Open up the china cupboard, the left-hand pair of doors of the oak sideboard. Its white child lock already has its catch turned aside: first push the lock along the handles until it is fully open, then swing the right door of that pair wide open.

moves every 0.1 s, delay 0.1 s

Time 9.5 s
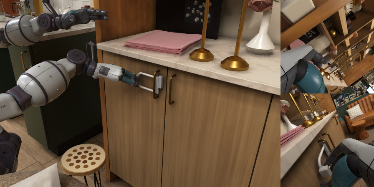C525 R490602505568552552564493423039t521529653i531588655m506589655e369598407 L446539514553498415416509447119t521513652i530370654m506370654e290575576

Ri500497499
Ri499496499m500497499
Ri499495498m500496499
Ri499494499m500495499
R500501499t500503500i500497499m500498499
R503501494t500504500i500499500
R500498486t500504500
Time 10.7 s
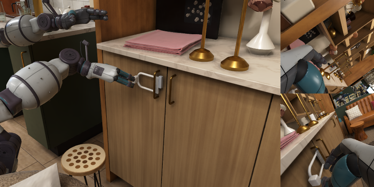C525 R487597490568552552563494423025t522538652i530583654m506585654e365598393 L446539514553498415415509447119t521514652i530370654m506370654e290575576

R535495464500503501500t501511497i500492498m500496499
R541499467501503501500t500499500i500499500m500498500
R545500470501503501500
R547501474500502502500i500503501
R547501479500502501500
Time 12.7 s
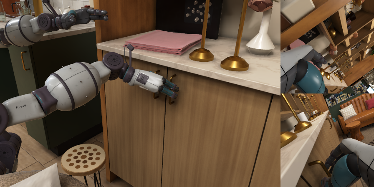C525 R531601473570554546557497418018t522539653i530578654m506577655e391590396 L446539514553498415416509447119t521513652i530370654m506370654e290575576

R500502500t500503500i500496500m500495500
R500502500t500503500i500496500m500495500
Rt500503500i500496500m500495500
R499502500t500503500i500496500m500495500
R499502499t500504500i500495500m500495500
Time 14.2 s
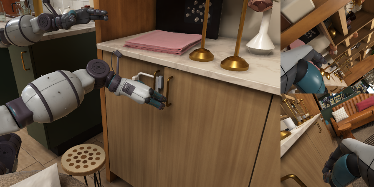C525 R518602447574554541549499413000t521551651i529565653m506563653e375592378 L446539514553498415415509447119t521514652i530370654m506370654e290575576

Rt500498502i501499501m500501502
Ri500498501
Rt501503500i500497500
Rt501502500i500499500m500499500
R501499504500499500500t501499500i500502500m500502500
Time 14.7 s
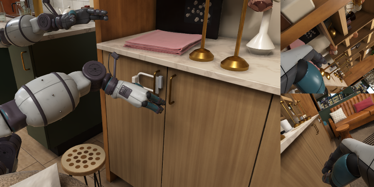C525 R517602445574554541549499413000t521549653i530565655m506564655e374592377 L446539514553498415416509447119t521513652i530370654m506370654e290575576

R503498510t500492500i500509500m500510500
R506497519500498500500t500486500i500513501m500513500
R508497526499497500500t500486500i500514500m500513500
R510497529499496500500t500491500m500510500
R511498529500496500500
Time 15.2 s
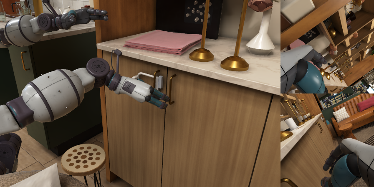C525 R520601456572554544553498415024t521535653i530580655m506579654e380592383 L446539514553498415416509447119t521514652i530370654m506370654e290575576

R512498526500497500500i500502500
R511500523499498500500
R511500520500498500500
R510501516500499500500
R509501512
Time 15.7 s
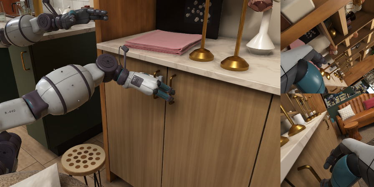C525 R526601468570554546556498417028t521534653i530582655m506582654e387591392 L446539514553498415416509447119t521514652i530370654m506370654e290575576

R507501509
R504501506
hold
hold
R501501503500499500500t500501500i500499500m500499500
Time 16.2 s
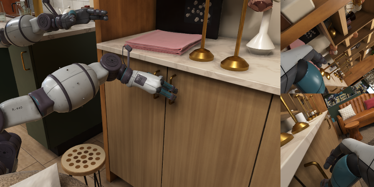C525 R528601471570554546556498417028t521534653i530582655m506582654e388591395 L446539514553498415416509447119t521514652i530370654m506370654e290575576

R503502507t500504500i500496500m500496500
R505502508t500505500i500495500m500495500
R506502507i500495500m500495500
R504501504t500504500i500495500m500495500
R502501502t500504500i500495500m500495500
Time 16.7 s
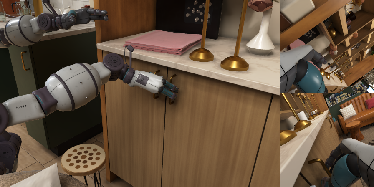C525 R531602474570554547557498418017t522539653i530576655m506576654e391590397 L446539514553498415416509447119t521513652i530370654m506370654e290575576

Ri500495500m500495500
R500502500t500504500i500495500m500495500
R500502500t500504500i500495500m500495500
Rt500504500i500494500m500500499
R500501501t500504500i500494500m500501499
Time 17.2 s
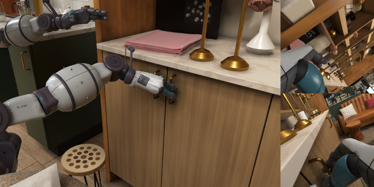C525 R531603474570554547557498418004t522545653i530568655m506571655e391590398 L446539514553498415416509447119t521513652i530370654m506370654e290575576

R500501500t500504500
R499501498t500504500
R497501496t499504500
R495500494t500504499i500495499m500499500e497500493
R494500492500501500500t501513495i499489495m500496498e496501491
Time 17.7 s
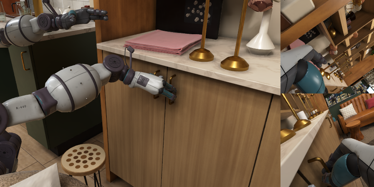C525 R530603473570554546557498418000t522548654i530566656m506572654e390590396 L446539514553498415416509447119t521514652i530370654m506370654e290575576

R492500489500502500500t502522491i499482492m501493497
R490500486t503526489i499480491m501492497
R488499482501502500500t503526488i499481491m501492496
R487499479501502500500t502526489i496482492m500492497
R486499476500502499500m500491496
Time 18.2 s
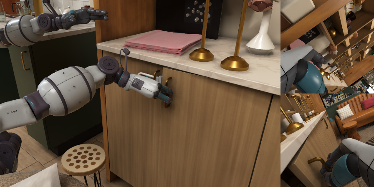C525 R525603464571554545554499416000t518552651i527563654m506571654e384592390 L446539514553498415415509447119t521513652i530370654m506370654e290575576

R485501473500503500500i502480492m500492497
R485501472500503500500i503479491
R486501471500503500500
R487501470501503500500
R487500469501504500500t504523490m500492496
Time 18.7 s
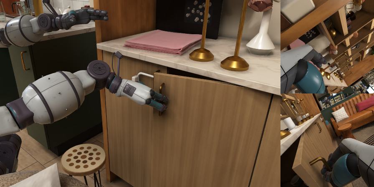C525 R519603448573554541550499413000t520554651i534562654m506570654e376592379 L446540514553498415415509447119t521513652i530370654m506370654e290575576

R489499469500504500500i495482492e487497479
R490499470500503500500
R491500473500503500500
R492501475t507522490i501478490
R492501479500502500500
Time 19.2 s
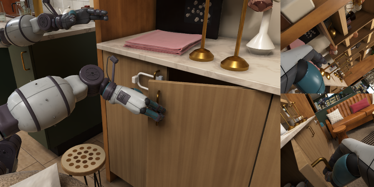C525 R516603432575553538545500411000t516555651i527565655m506570654e370590369 L446540514553498415415509447119t521513652i530370654m506370654e290575576

R493501482500503500500
R494501487
R494501491t507521491i500479491
R494501496
hold
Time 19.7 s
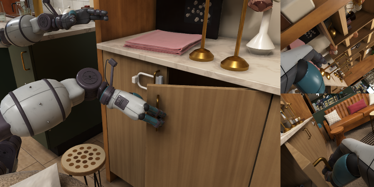C525 R516603426576553537543500410000t517556650i527565655m506570654e369589365 L446540514553498415415509447119t521513652i530370654m506370654e290575576

R494501500
hold
R499499500500500500500
hold
hold
hold
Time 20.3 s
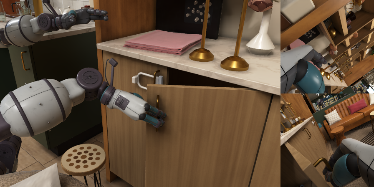C525 R516603425576553537544500410000t516555651i527564655m506569653e369589365 L446539514553498415416509447119t521513652i530370654m506370654e290575576

hold
R500499500500500500500
hold
R499500500t508521490i502480491
hold
R500500500t507520490
Ri502482492
Rt506519490i502483493
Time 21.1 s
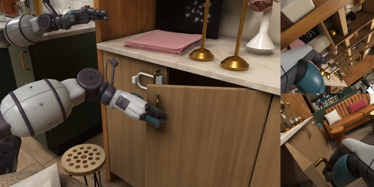C525 R517603425576553537544500410000t516554650i527563654m506568653e369589365 L446539514553498415416509447119t521514652i530370654m506370654e290575576

Ri503484493
Rt504515492i501487494m500496498
Rt498502497i494500500m500499500
Rt495494500i495510504m500502501
R498498500t496493500i496509503
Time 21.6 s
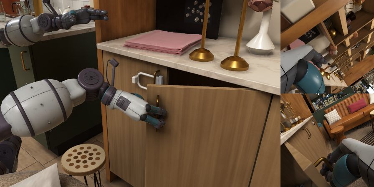C525 R517603425576553537544501410000t517555648i532562655m506567653e369589365 L446539514553498415416509447119t521514652i530370654m506370654e290575576

Ri498506501m500502500
Rt499497501m500502500
Rt500499501i499504500m500503500
Rt502495502i500504497m500506500
Rt505488503i499518498m500510500
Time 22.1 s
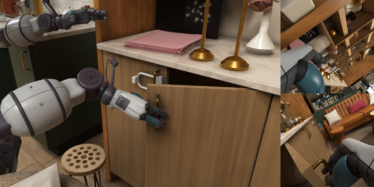C525 R516603425576554537544500410001t515547650i530566656m506572653e369589365 L446539514553498415416509447119t521513652i530370654m506370654e290575576

Rt505485503i499520499m500511501
Rt504489502i500514500m500507501
Rt503493502i501503501m500502501
Rt501499501
R496501499
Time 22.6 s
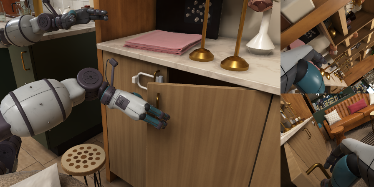C525 R516603425576553537544500410029t521533653i530582655m506582654e369589365 L446539514553498415416509447119t521514652i530370654m506370654e290575576

R490501497500501500500t500502500i500499500
R491501495
R496501495t500502500
R497500493499501500500
R494499491499502500500
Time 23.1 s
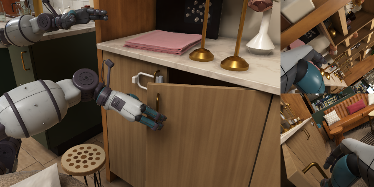C525 R513603423576554536542500409027t521534654i530582655m506581654e366589364 L446539514553498415416509447119t521514652i530370654m506370654e290575576

R486496491500503500500
R477494492500504500500
R467493498499506500500
R462493508498508501500
R466494524498509501500
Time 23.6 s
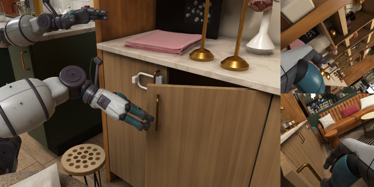C525 R499600420579555528534499406026t521535653i530582655m506581654e356591364 L446539514553498415415509447119t521514652i530370654m506370654e290575576

R475495539499510501500
R488497549499510501500e508517557
R500500555498509501500e520513561
R513502556498509501500e539505552
R523503553499508501500e548499548
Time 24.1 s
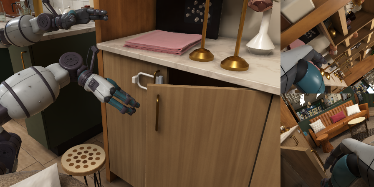C525 R494599445582556512517497402026t521535653i530582655m506581654e363598391 L446539514553498415416509447119t521514652i530370654m506370654e290575576

R533503546500506501500e545495547
R538504541500503501500e539493545
R540502525500501501500e534491532
R538501507e528491515
R524500488e514495496
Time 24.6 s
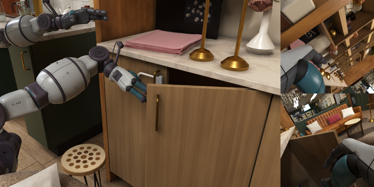C525 R514600461582557507511496401026t521535653i530582655m506581654e383594411 L446539514553498415416509447119t521513652i530370654m506370654e290575576

R506500474e498500481
R493500463e487504470
R490499456499500499500e483503464
R491501452e483502462
R494501453499500499500
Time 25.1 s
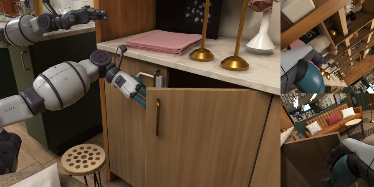C525 R513600442582557507511496401026t521535653i530582655m506581654e378595396 L446539514553498415415509447119t521514652i530370654m506370654e290575576

R498501453499501499500e482501474
R500501454
R503500455499501499500
R505501455499501498500
R509501454e497494471
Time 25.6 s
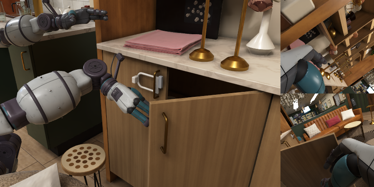C525 R514601417583556505510494401026t521535653i530582655m506581654e371594381 L446539514553498415415509447119t521513652i530370654m506370654e290575576

R511501455499501499500e500492471
R514500456e503491475
R516500457499501499500e504491478
R519501458499501499500e507491480
R522501459499501499500e510490482
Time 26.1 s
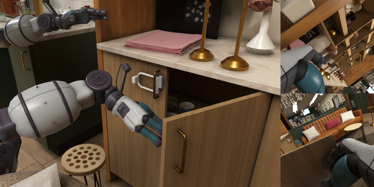C525 R522601393584554503508492401026t521535653i530582655m506581654e373589368 L446539514553498415416509447119t521513652i530370654m506370654e290575576

R525501461499501499500
R525500463499501499500
R523501468
R522500472499500499500
R519500477499501499500
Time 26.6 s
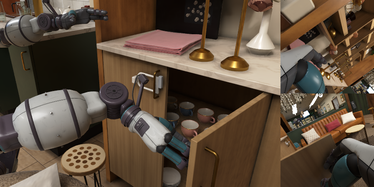C525 R535602374585553501507491401026t521535653i530581655m506581654e380584362 L446539514553498415416509447119t521514652i530370654m506370654e290575576

R517501480499501499500
R515500484
R513500487
R510499491
R507500493
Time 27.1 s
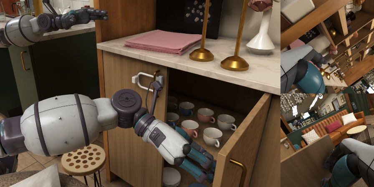C525 R543602366585552500506490401026t521535653i530581655m506581654e385582361 L446539514553498415416509447119t521513652i530370654m506370654e290575576

R504500496
Re502498497
hold
hold
R488495502t500499500m500501500
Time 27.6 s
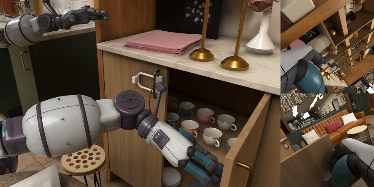C525 R544602365585552500506490401026t521535653i530581655m506581654e386581360 L446539514553498415416509447119t521513652i530370654m506370654e290575576

R475490504t500496500i500504500m500504500
R463486506t500492500i500507500m500508500
R456483507t500490500i500510500m500510500
R454482507t500489500i500511500m500511500e466501483
R457483506t500488500i500511500m500511500e469499483
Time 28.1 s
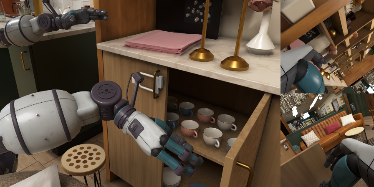C525 R524594368585552500506490401046t521525653i530592655m505592654e371583353 L446539514553498415415509447119t521514652i530370654m506370654e290575576

R466486505t500488500i500511500m500511500
R475491504t500488500i500511500m500511500
R487495503t500489500i500511500m500511500
Rt500489500i500511500m500511500
R500500500t501489500i500511500m500511500
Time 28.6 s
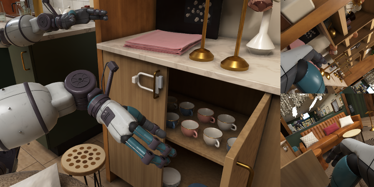C525 R513589369585552500506490401081t521507654i530609655m505609654e362583349 L446539514553498415415509447119t521514652i530370654m506370654e290575576

Rt501488500i500511500m500511500
Rt500488500i500511500m500511500
Rt500489499i500511499m500511500
Rt500491498m500511500
Ri500506499
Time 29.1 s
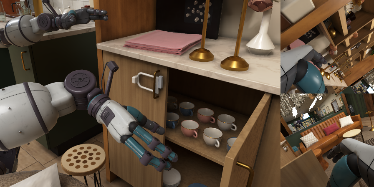C525 R513589369585552500506490401116t521490653i530626654m505627655e362583349 L446539514553498415416509447119t521513652i530370654m506370654e290575576

hold
hold
Rt500499500
hold
hold
hold
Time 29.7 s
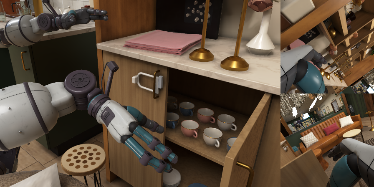C525 R513589369585552500506490401119t521486652i530630653m505630655e362583349 L446539514553498415416509447119t521514652i530370654m506370654e290575576

hold
hold
hold
hold
hold
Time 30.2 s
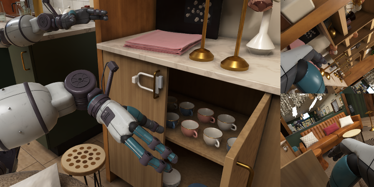C525 R513589369585552500506490401119t521486652i530630653m505630655e362583349 L446539514553498415416509447119t521514652i530370654m506370654e290575576

hold
hold
hold
hold
hold
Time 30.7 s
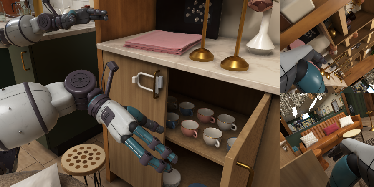C525 R513589369585552500506490401119t521486652i530630653m505630655e362583349 L446539514553498415416509447119t521513652i530370654m506370654e290575576

done
